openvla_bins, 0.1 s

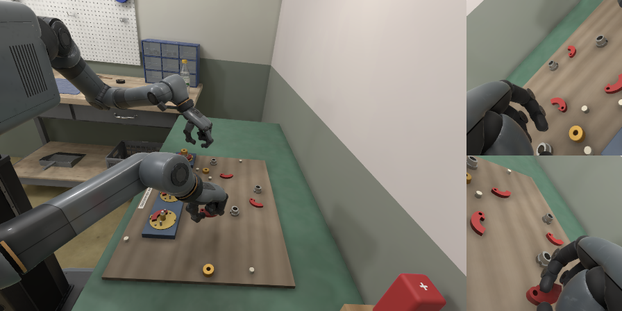R -69 159 600, -7 85 52, 77 -29 57, 3, tips 17 32 107, 25 57 109, 6 45 64, -13 42 57. L -127 -37 839, -10 86 50, -96 -21 17, 12, tips 17 -26 107, 26 -66 109, 6 -44 74, -13 -41 66. Base. Camera 512, 10 -86 -51

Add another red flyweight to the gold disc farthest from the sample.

107 128 125 132 101 111 0 128 128 128 128 128 128 128 128 128 128 128 128 128 128 128 128 128 128 33 128 128 128 128 128 128 128 128 128 128 128 128 128 128 128
